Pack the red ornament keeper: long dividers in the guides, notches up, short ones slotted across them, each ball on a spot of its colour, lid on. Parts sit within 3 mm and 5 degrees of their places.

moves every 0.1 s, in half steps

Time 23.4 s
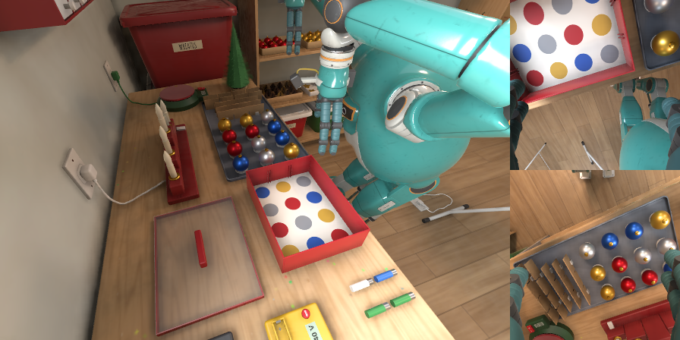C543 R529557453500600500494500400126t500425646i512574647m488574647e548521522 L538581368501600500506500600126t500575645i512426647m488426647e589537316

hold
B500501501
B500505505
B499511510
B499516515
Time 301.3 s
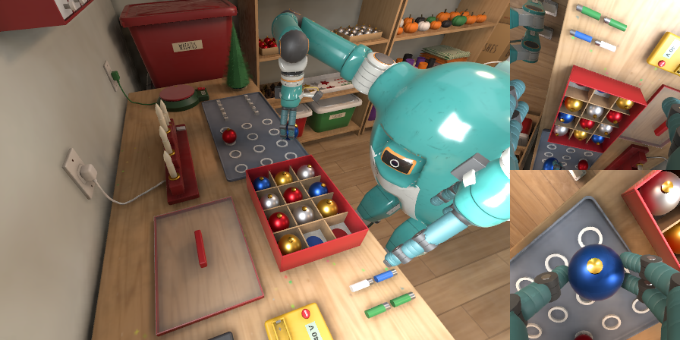C543 R524605405505600498472499404045t500468645i512531647m488531646e528552480 L560581300485597521419500441126t500575645i512426647m488426647e640529265

R459488492493496470500
R454498488491496466500e482516481
R451502488491496466500e478516473
R456508489491494466500e476518469
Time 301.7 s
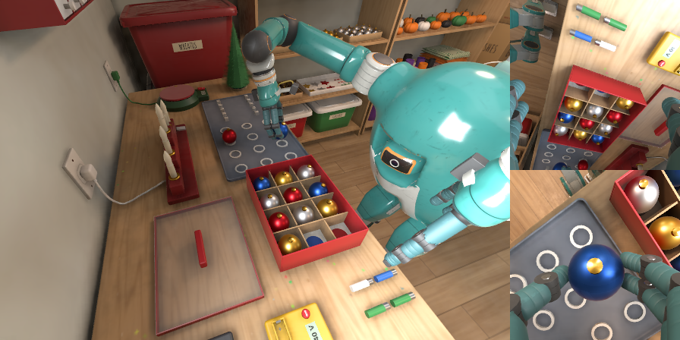C543 R515603402530595492475500403045t500468645i512531647m488531646e525555476 L560581300485597521419500441126t500575645i512426647m488426647e640529265

R460514490492494467500e474528468
R462530491494496475500e476530469
R466544492496498485500
R479546494
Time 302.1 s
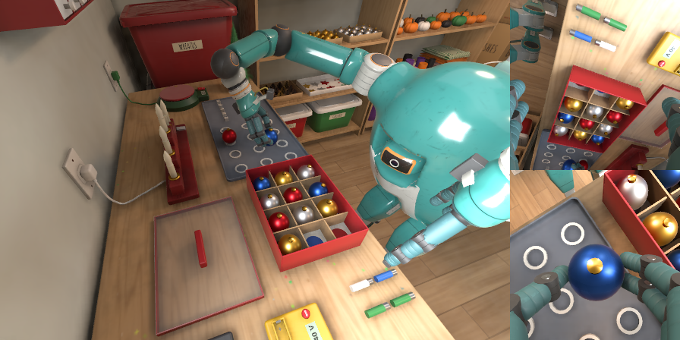C543 R508607400547588489478500402045t500468645i512531647m488531646e519561470 L560581300485597521419500441126t500575645i512426647m488426647e640529265

R491540498
R497522500500500500500
hold
hold
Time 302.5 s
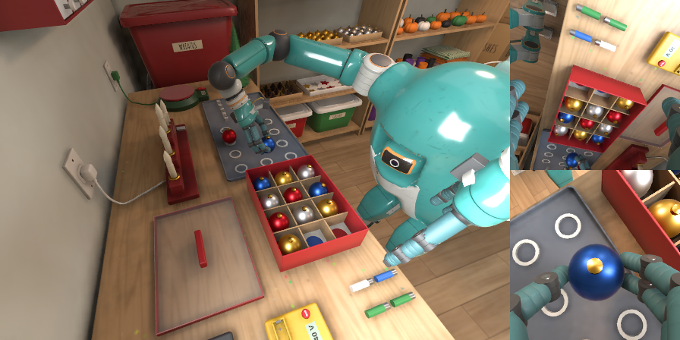C543 R506614400549587489478500402045t500468645i512531647m488531646e519564469 L560581300485597521419500441126t500575645i512426647m488426647e640529265

R501500498
hold
R500500500
R498510499
R498528499500502500500
R498540499
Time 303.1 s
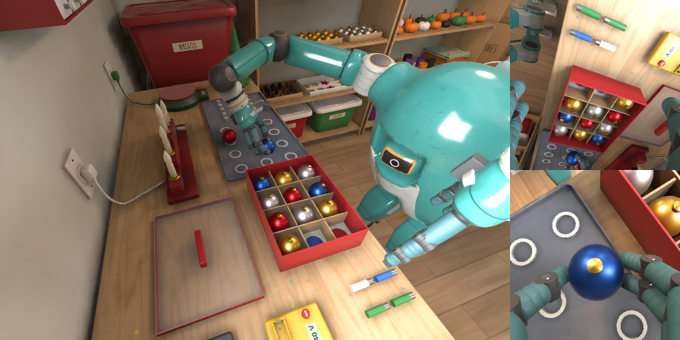C543 R506617399549587489478500402045t500468645i512531647m488531646e518565469 L560581300485597521419500441126t500575645i512426647m488426647e640529265

R500540500
R501532498
R501524498
R500518500
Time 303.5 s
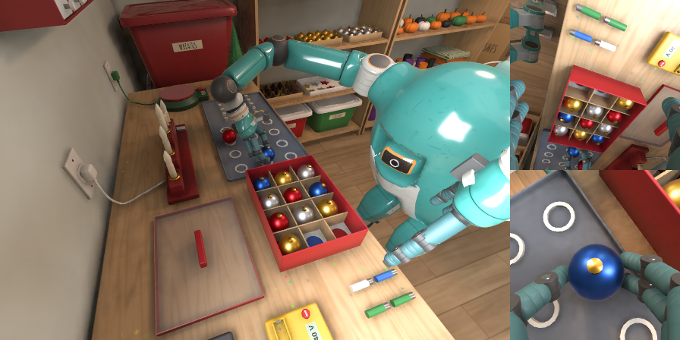C543 R506624399549587489477500403045t500468645i512531647m488531646e518568469 L560581300485597521419500441126t500575645i512426647m488426647e640529265

R499514502
R500508500
R500504500
hold
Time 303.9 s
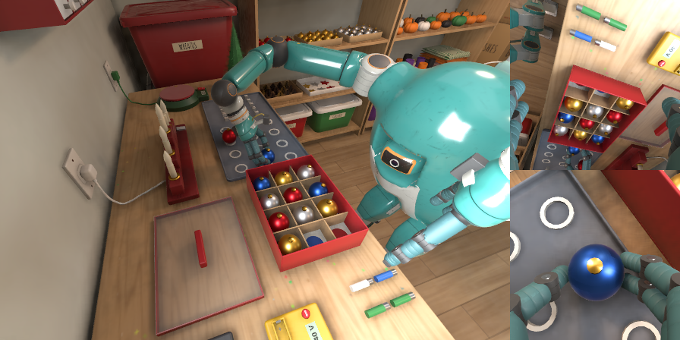C543 R506626399549587489478500403045t500468645i512531646m488531646e518569469 L560581300485597521419500441126t500575645i512426647m488426647e640529265

hold
Rt500504499i500497499m500497499
Rt500499500i500499500m500499500
Rt500498500i500502500m500502500
Rt500497500i500503500m500503500
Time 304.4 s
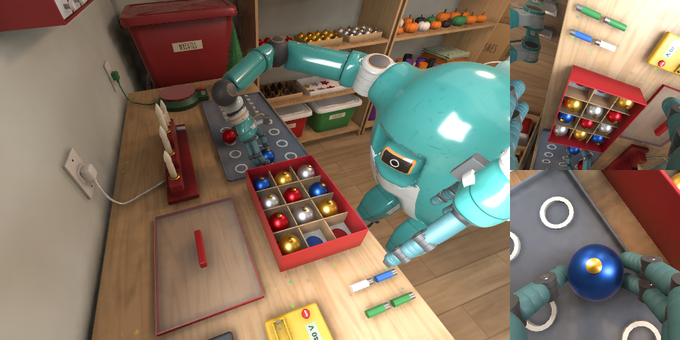C543 R506626399549587489477500403047t500467645i512531646m488531646e518569469 L560581300485597521419500441126t500575645i512426647m488426647e640529265

Rt500497500i500504500m500504500
Rt500493500i500508500m500508500
Rt500492500i500508500m500508500
hold
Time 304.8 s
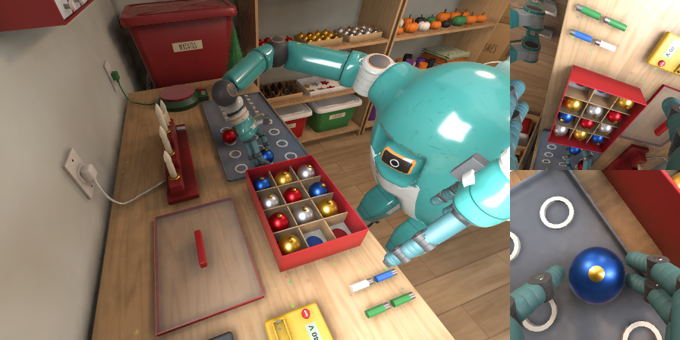C543 R506626399549587489477500403061t500460645i512538647m488538646e518569469 L560581300485597521419500441126t500575645i512426647m488426647e640529265

Rm500504500
Ri500502500
hold
hold
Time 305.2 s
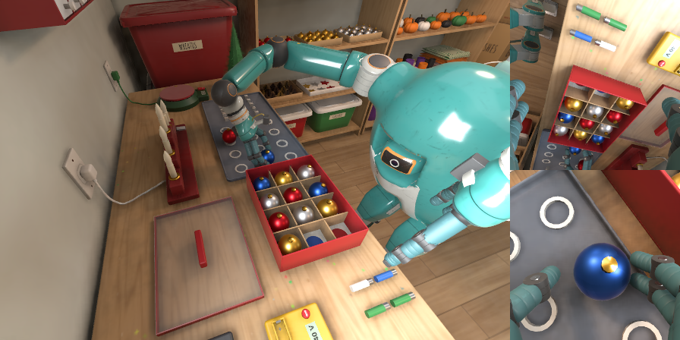C543 R506626399549587489477500403067t500457645i512542646m488542646e518569469 L560581300485597521419500441126t500575645i512426647m488426647e640529265

hold
hold
hold
hold
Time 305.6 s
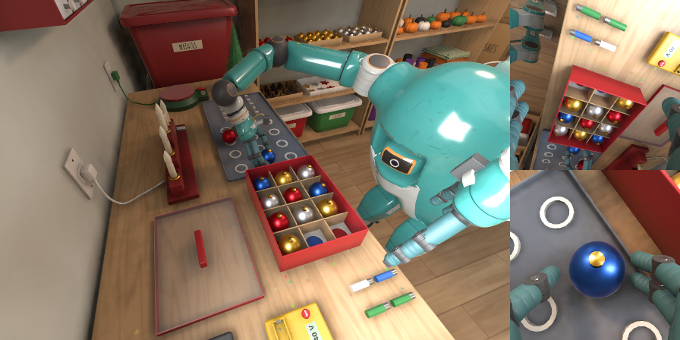C543 R506626399549587489477500403067t500457645i512542646m488542646e518569469 L560581300485597521419500441126t500575645i512426647m488426647e640529265

R497496500
R494490501
R492486501
R492484501
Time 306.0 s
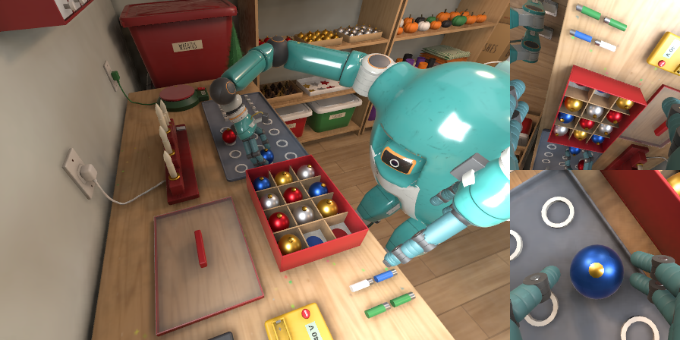C543 R505624399549587489477500403067t500457645i512542646m488542646e518569469 L560581300485597521419500441126t500575645i512426647m488426647e640529265

R488474503e501482496
R478460506
R478438506
R488420503
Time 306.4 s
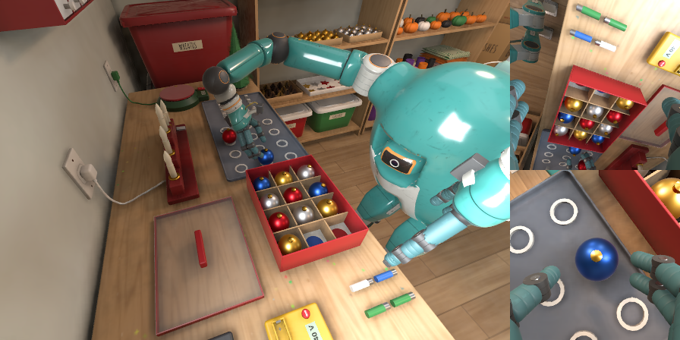C543 R502617400549587489477500403067t500457645i512542646m488542646e518565467 L560581300485597521419500441126t500575645i512426647m488426647e640529265

R498424499501500506500
R508448496504500515500
R515474496506500525500
R515488496508500533500
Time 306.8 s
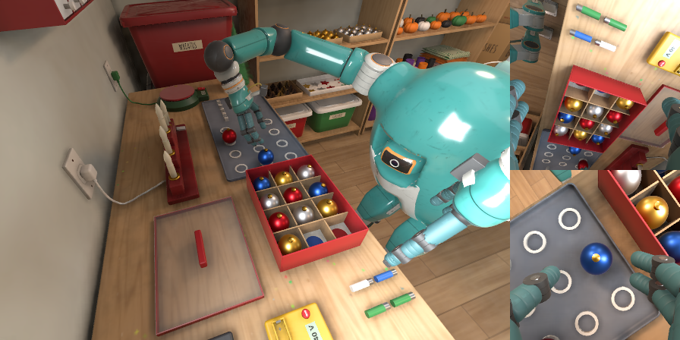C543 R502604400539591491477500403067t500457645i512542646m488542646e519559468 L560581300485597521419500441126t500575645i512426647m488426647e640529265

R516494495508500536500e517470518
R516496495508500536500
R516498495509500534500
R514502495509500534500
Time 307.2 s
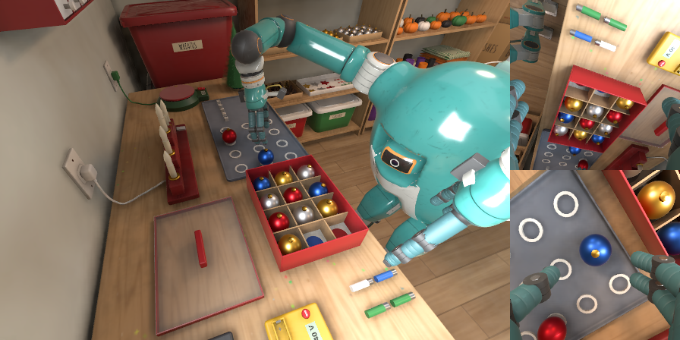C543 R505603399514599497477500403067t500457645i512542646m488542646e522553471 L560581300485597521419500441126t500575645i512426647m488426647e640529265

R511508496507500528500
R510516497504500515500
R508516499501500506500
hold
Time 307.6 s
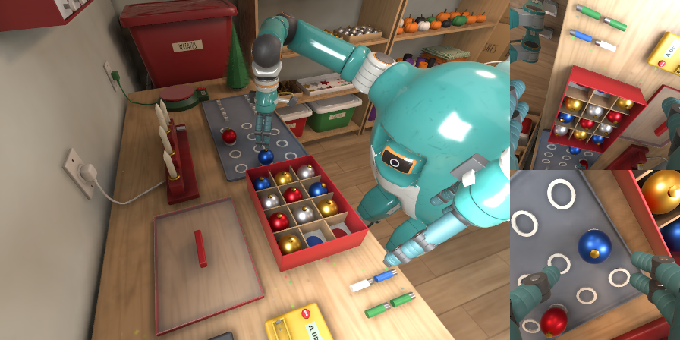C543 R507606399500600500478500403067t500457645i512542646m488542646e523553472 L560581300485597521419500441126t500575645i512426647m488426647e640529265

hold
hold
R496508492490496500500t500499500i500501500m500501500
R492514481479492502500
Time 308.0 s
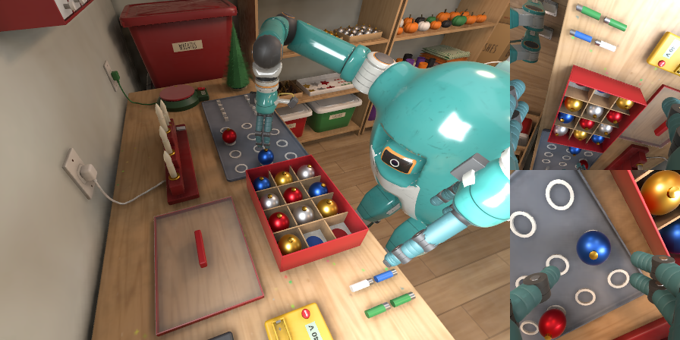C543 R507606398500600497479497402068t500457645i512542646m488542646e523553473 L560581300485597521419500441126t500575645i512426647m488426647e640529265

R490520477470490503500t500499500
R488522476468490503500
R490524483478492503500
R496524489
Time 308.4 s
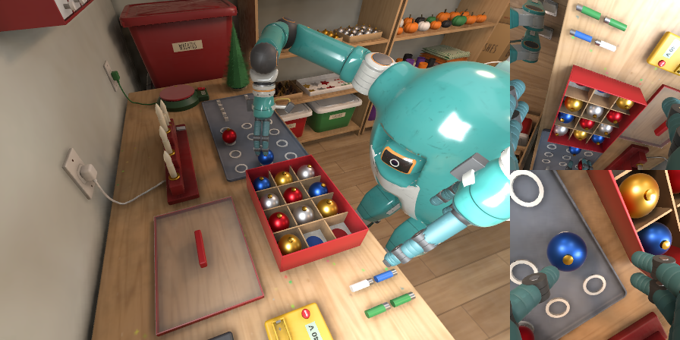C543 R505611393499597478485478404069t500456645i512543646m488543646e525558478 L560581300485597521419500441126t500575645i512426647m488426647e640529265

R499516494497498500500
R500506497498500499500
hold
hold
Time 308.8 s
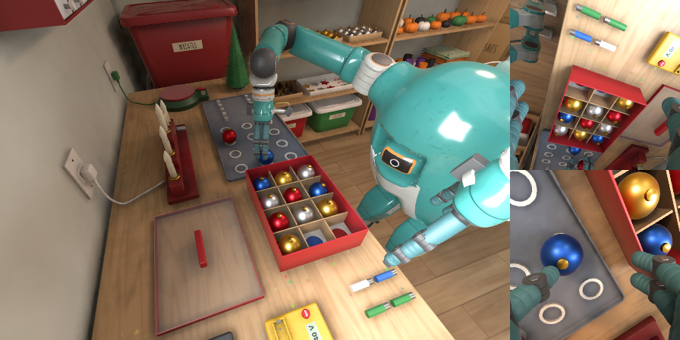C543 R505613392499597476486476404069t500456645i512543646m488543646e525559478 L560581300485597521419500441126t500575645i512426647m488426647e640529265

Rt500491500i500492500m500508500
Ri500495501
Rt500491499i500490499m500510499
Rt500494500i500490499m500510499
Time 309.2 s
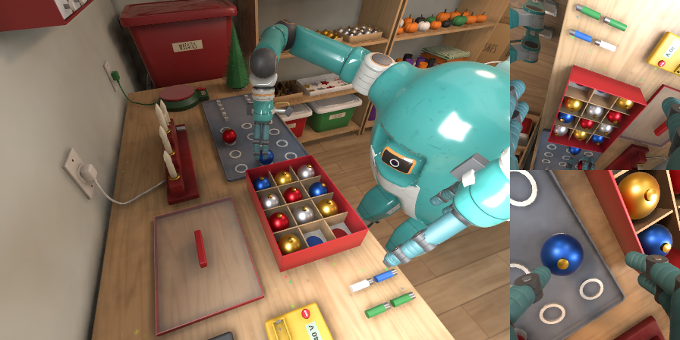C543 R505613392499597476486476404079t500447645i512535646m488552646e525559478 L560581300485597521419500441126t500575645i512426647m488426647e640529265

Rt500495500i500490499m500510499
Ri500491498m500510498
Rt500496500i500491498m500510498
Ri500492499m500510498
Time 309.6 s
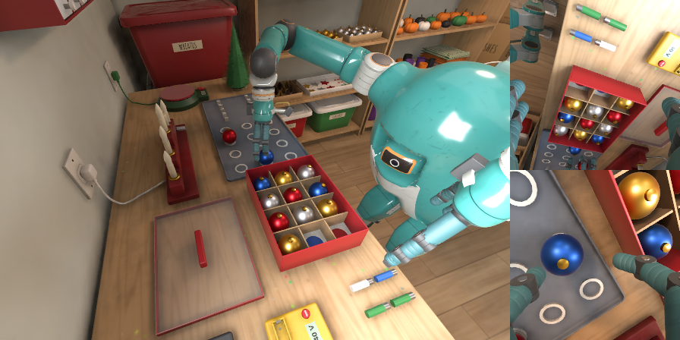C543 R505613392499597476486476404084t500442645i512523644m488564644e525559478 L560581300485597521419500441126t500575645i512426647m488426647e640529265

Rt500497500i500494499m500510497
Rt500497500i500494499m500510497
Rt500497500i500494499m500510496
Rt500497500i500494499
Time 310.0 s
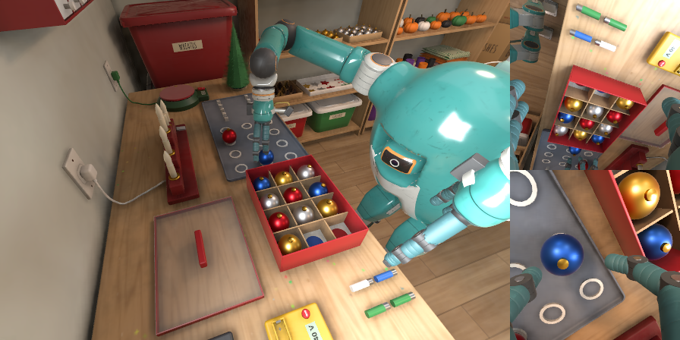C543 R505613392499597476486476404090t500439645i512516643m488575641e525559478 L560581300485597521419500441126t500575645i512426647m488426647e640529265

Rt500497500i500494499m500506498
Rt500497500i500494499
Rt500497500i500494499m500503500
Rt500497500i500494499m500503500
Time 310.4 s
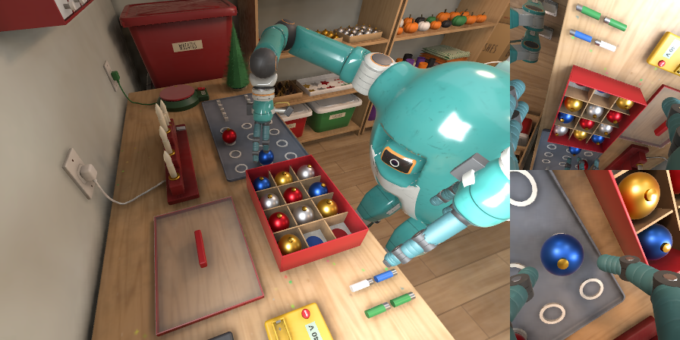C543 R505613392499597476486476404093t500435645i512509642m488581639e525559478 L560581300485597521419500441126t500575645i512426647m488426647e640529265

Ri500494499m500503499
Ri500494498m500504499
Ri500494498m500504499
Ri500494498m500503499
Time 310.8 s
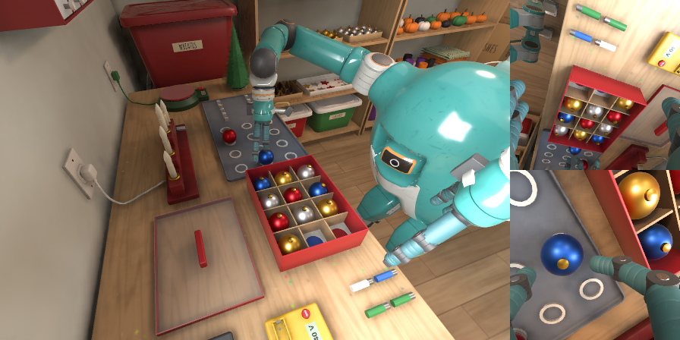C543 R505613392499597476486476404093t500433645i512502640m488586638e525559478 L560581300485597521419500441126t500575645i512426647m488426647e640529265

Ri500494498m500504499
Ri500496499m500504499
Rt500499500m500503499
R499514502m500503498
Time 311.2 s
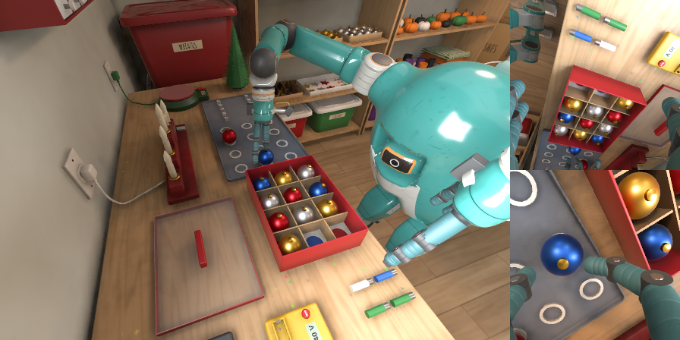C543 R505613392499597476486476404094t500433645i512498639m488590637e525559478 L560581300485597521419500441126t500575645i512426647m488426647e640529265

R498530503498500499500m500504498
R498536503m500503498e500508503
R499532502m500502499
R501524498m500502499
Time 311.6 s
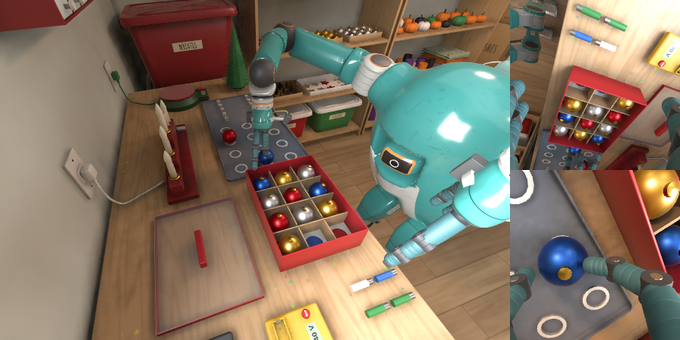C543 R504620392500597476485476404096t500432645i512498639m488593635e525560479 L560581300485597521419500441126t500575645i512426647m488426647e640530265

R501516496
R500510497m500502499
R500504500t500501500m500502499
Rm500502499
